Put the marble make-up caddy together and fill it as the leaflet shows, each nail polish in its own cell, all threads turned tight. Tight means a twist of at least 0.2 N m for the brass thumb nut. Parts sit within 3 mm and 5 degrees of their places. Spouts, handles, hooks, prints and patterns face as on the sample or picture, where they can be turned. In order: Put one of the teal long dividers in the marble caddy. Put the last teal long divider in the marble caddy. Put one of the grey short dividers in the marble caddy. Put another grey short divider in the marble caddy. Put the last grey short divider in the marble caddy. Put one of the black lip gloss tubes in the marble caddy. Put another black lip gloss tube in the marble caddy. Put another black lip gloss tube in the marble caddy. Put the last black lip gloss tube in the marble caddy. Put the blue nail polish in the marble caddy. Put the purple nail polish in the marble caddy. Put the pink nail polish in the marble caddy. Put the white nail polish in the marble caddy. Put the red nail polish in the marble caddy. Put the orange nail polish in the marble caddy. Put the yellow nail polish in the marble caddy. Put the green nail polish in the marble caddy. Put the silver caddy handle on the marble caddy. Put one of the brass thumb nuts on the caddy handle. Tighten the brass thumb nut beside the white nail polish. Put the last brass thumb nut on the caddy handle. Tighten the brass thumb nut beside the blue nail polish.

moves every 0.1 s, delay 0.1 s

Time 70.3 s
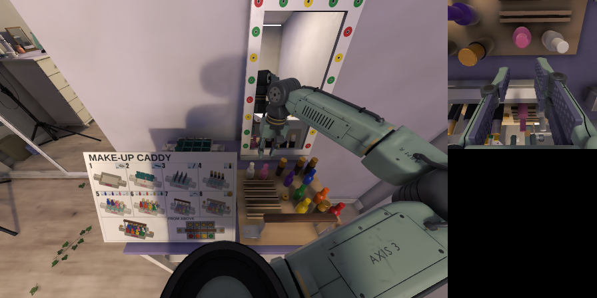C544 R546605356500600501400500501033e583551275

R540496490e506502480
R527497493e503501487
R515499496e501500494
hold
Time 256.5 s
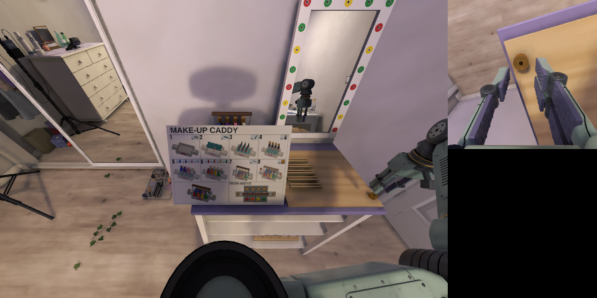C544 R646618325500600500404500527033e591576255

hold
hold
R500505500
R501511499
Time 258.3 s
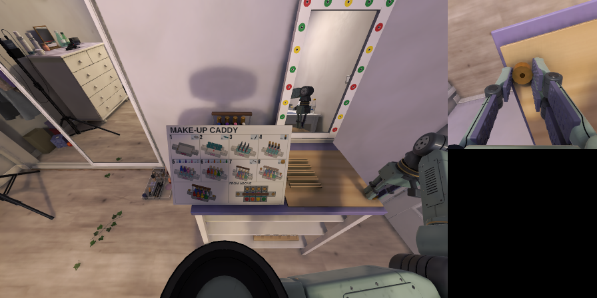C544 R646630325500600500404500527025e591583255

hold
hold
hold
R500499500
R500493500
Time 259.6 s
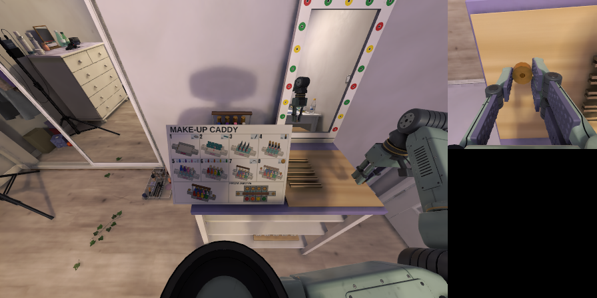C544 R629616336501600500400501502024e591576256

R452490530500480500500e498470512
R451489530500480501500e496477515
R450491532500480501500e495491521
R451490532500480501500
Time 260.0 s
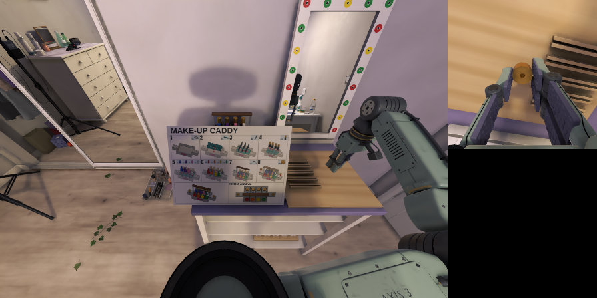C544 R609612348501600500403501474024e590569262

R451488532500480500500e493492528
R451490530500480500500e491482528
R450490531500480500500e489481528
R451490530500480501500e488488530
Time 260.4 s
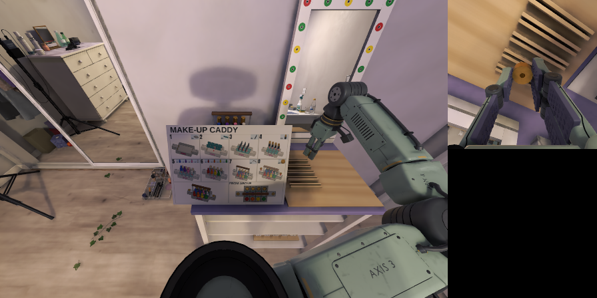C544 R588608361500600500415500448024e587565273

R450491530500480501500e487496531
R449492528501480500500e486496532
R448493526501480500500e485496530
R448493524500480500500e483496530
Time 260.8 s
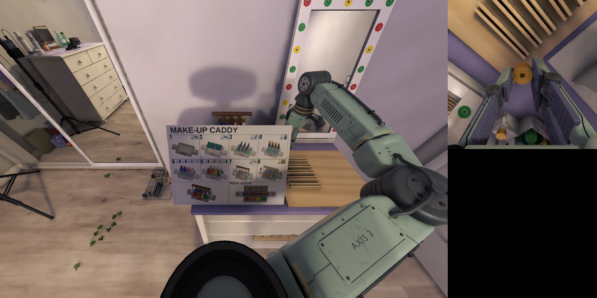C544 R568604373500600500433500426024e581561285

R448494523500480500500e481497531
R446495522500480501500e479498532
R444496520500479501500e478497530
R444497518500480500500
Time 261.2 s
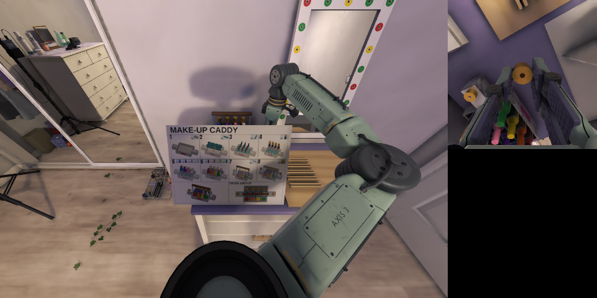C544 R546602382500600500457500410024e573560298

R445498517501480500500
R445499516501480500500
R444500514500480500500e472499527
R442500513500480500500e469497527
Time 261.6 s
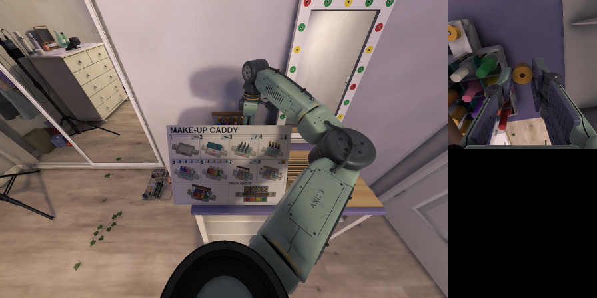C544 R523601389500600500484500401024e563560311

R443499513500479501500e467498526
R444500513500480501500e465500525
R444500514501480500500e462500525
R444499516501480500500e458499524
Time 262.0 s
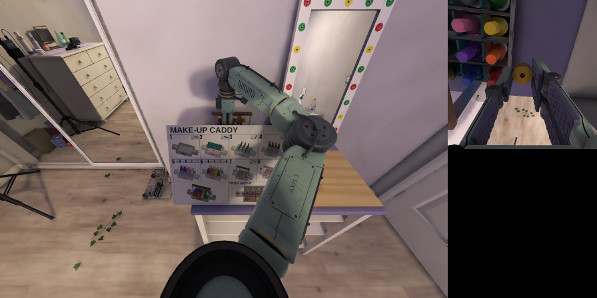C544 R500601394500600499513499401024e549559322

R445499520501480500500e452500524
R456500531500483500500e445501522
R468501540501487500500e440500520
R485500539501493501500e447498514
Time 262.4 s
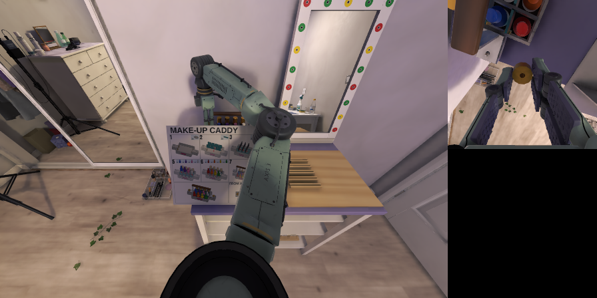C544 R478601403500600499540499408024e529559331

R496499533
R503499521
R503500512
R503500506501500499500
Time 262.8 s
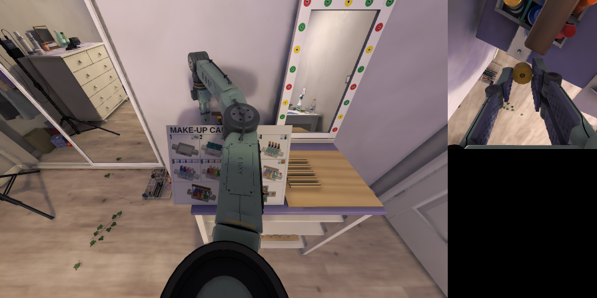C544 R474601416499600499546500411024e510559335

hold
hold
hold
hold
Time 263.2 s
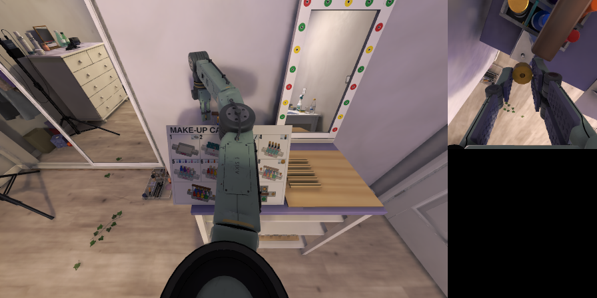C544 R475601417500600500546500411024e508559336

hold
Re500494499
Re499489498
Re499486497
Re498486497
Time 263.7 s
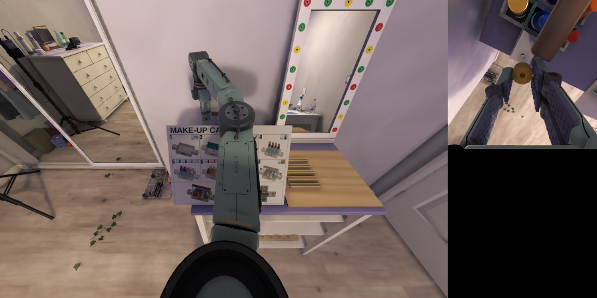C544 R475601417500600500546500411024e508557335

Re497486496
Re496487496
Re495488497
Re494488497
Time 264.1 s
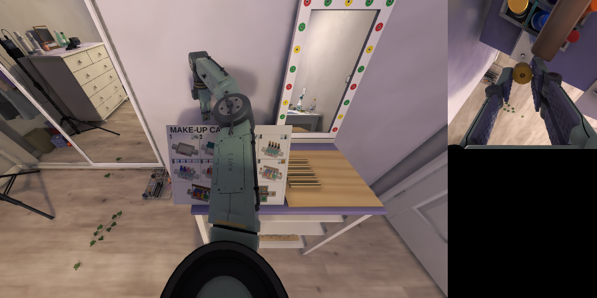C544 R475601417500600500546500411024e507551334

Re494489497
hold
hold
hold
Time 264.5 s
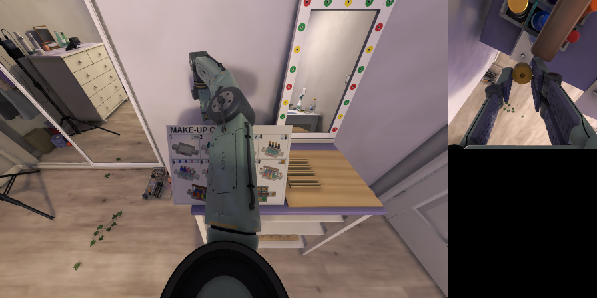C544 R475601417500600500546500411024e505547332

R501505500
R500510500
R500520500
R500526500
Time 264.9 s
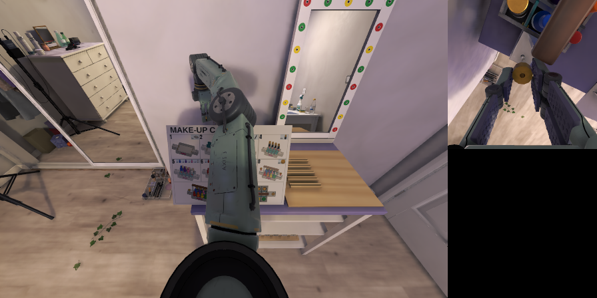C544 R475603417500600500546500411024e506548333

R500526500
R500520499
R500513499
R500508500
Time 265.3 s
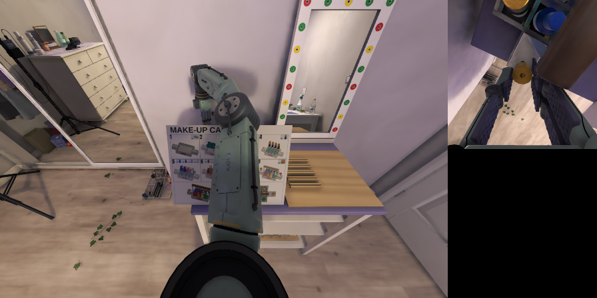C544 R475613417500600500546500411024e509551333

hold
hold
hold
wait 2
R500503500499500499500
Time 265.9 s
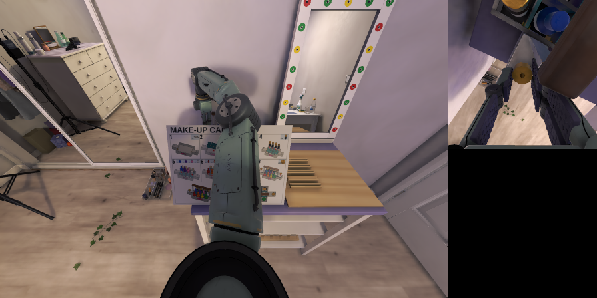C544 R475614417500600500546500411024e509552334

R500506500
R499509500
R500508500
R501508500
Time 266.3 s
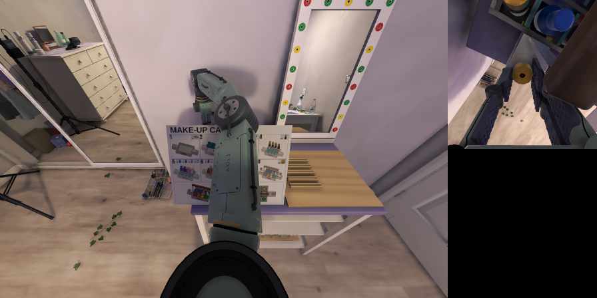C544 R475617417501600499546499411024e508553334

R501507500
R500505500
hold
hold
R500502500500509500500
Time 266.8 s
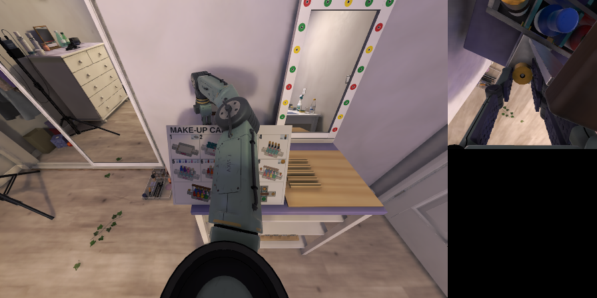C544 R475619417501600499546499411024e509554334

R500502500500519500500
R500502500500529500500
R500502500500534498500
R500501500501528494500
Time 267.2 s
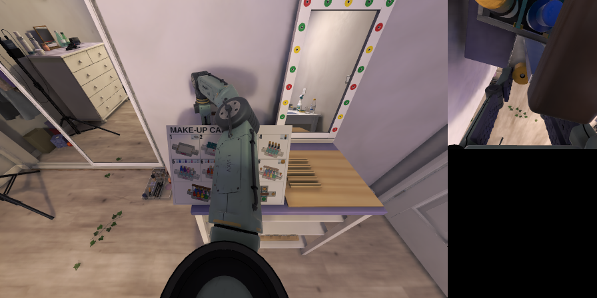C544 R475619417500600499524499403024e509554334

R500500500501520489500
R500500500502521491490
R500500500503529496500
R500500500504540499500
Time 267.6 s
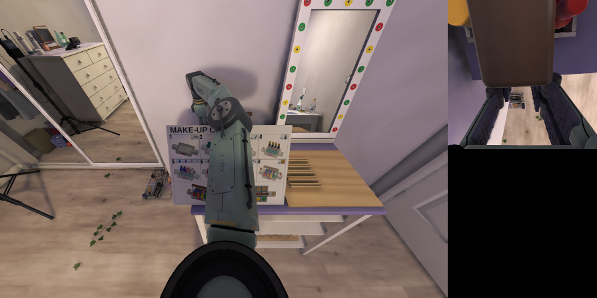C544 R475619417511599499489501401023e504554335

R500500500505548499500
R500500500507553499500
R500500500507554499500
R500500500507553499500
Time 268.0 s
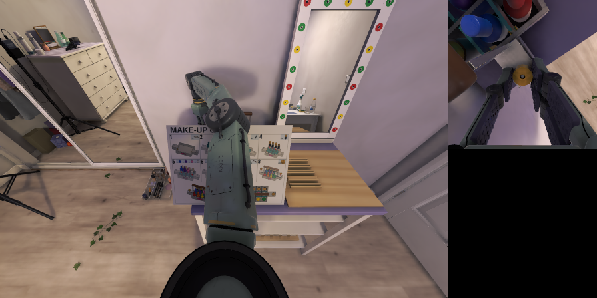C544 R475619417511599498433506426023e503555335

R499500500507554498500
R499500500507555498500
R499500500507553498500
R499500500507554498500
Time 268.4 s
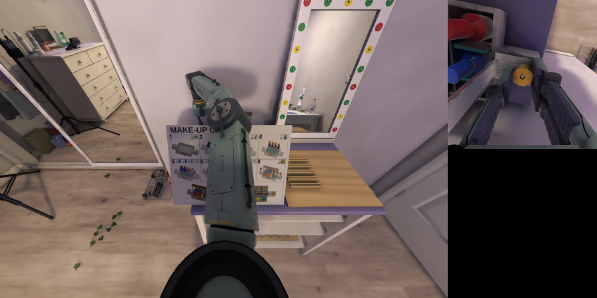C544 R475619417510599499401510492024e504555335

R499500500506554498500
R499500501506554499500
R500500501506554499500
R500500501507554499500
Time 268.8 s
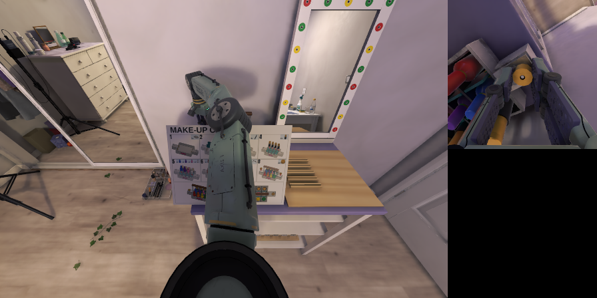C544 R475619417511599499423509563023e504555335

R500500501506553499500
R500500501507554499500
R500500501507554499500
R500499501507554500500
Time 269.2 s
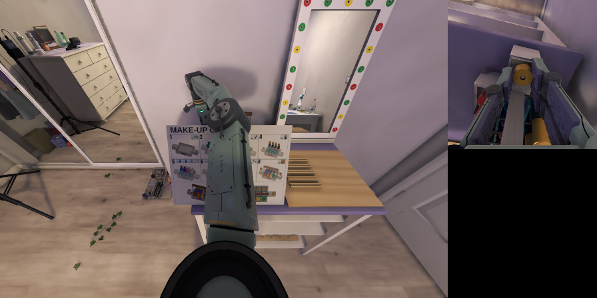C544 R475619417512599499488503599023e503555335

R500499501507552500500
R501499501506545499500
R501499501505536499500
R501500501504521499500
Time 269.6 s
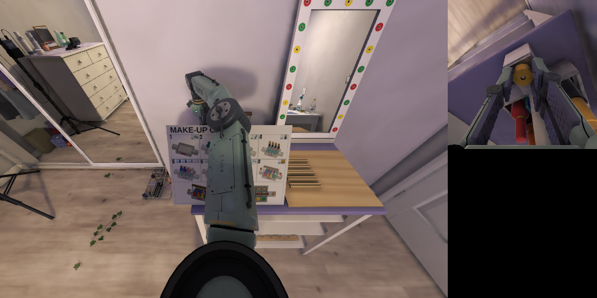C544 R475619417511599498555496583023e504555335

hold
hold
R500500501501500498500
hold
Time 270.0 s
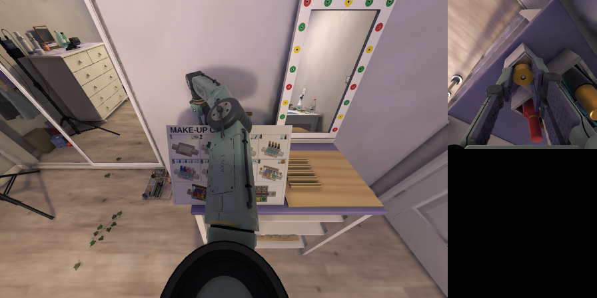C544 R475619417510599499570494571023e504555335

hold
R501500501501500499510
R501501501500498499506
R501501500499487499500
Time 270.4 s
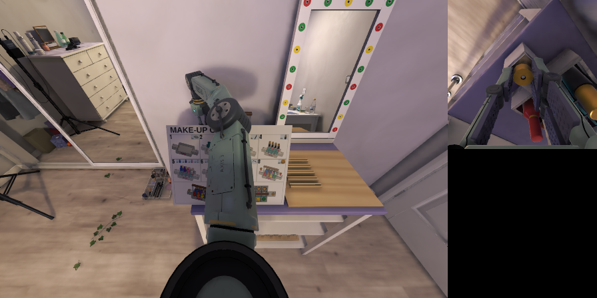C544 R475619417511599499570493571025e504555335

R499501499497473500500e500498500
R500500500496459500500
R499499500495450500500
R500501500494445501500
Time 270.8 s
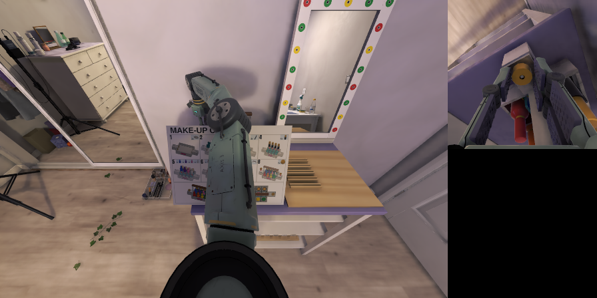C544 R475619417511599499542496591029e504555335

R500500500493444501500e500503500
R500501500493444500500
R499500500493443500500
R500500500493443501500e501502500
